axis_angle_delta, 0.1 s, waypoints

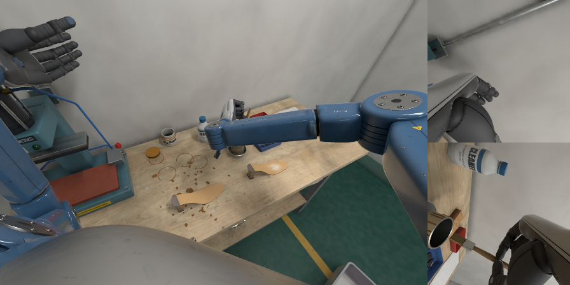R 807 89 223, 68 -66 -32, 71 71 5, 0, tips 25 53 154, 27 78 157, 9 64 89, -15 61 80, -31 59 72. L 517 571 597, 90 -39 17, -43 -81 40, 136, tips 21 15 175, 30 -148 177, 6 -149 178, -18 -150 173, -40 -147 146. Camera 134 31 725, 67 22 -71, 32 -95 0

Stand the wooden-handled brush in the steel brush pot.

right position: -0.2 0.5 -1.0; rotation: 0.89 0.44 0.09 0.5; thumb: 0.1 0.9 -0.5; index: 0.1 -1.0 -0.5; middle: 0.0 -0.1 0.0; ring: 0.0 0.0 0.0; little: 0.1 -0.1 0.0
left position: 0.0 0.0 0.0; rotation: 0.55 -0.83 0.10 0.1
